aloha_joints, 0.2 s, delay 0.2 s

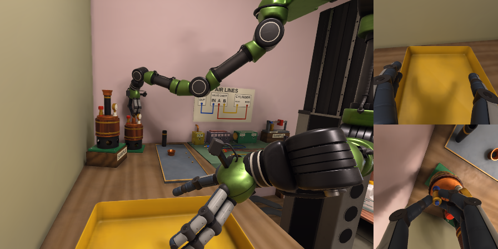R joints 29 44 61 -18 -70 -151, 669 -583 214, -1 1 -100, -55 84 1, 7, tips 0 -13 144, 12 13 145, -12 10 146. L joints 25 -6 106 61 -85 38, 565 267 150, 81 -12 -57, -16 -99 -3, 126, tips 0 75 145, 12 -74 147, -12 -74 147. Torso joints 738. Base. Camera 640 551 361, -25 -95 -18, -97 25 6
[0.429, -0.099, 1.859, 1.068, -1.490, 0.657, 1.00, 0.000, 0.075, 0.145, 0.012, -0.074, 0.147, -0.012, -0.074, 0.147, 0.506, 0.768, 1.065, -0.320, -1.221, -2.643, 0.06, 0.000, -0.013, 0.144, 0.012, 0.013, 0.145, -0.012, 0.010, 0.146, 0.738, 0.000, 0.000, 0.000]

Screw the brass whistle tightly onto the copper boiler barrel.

[0.430, -0.101, 1.861, 1.068, -1.491, 0.657, 1.00, 0.000, 0.075, 0.145, 0.012, -0.074, 0.147, -0.012, -0.074, 0.147, 0.468, 0.844, 0.943, -0.579, -1.393, -2.155, 0.07, 0.000, -0.015, 0.145, 0.012, 0.015, 0.146, -0.012, 0.011, 0.147, 0.738, 0.000, 0.000, 0.000]
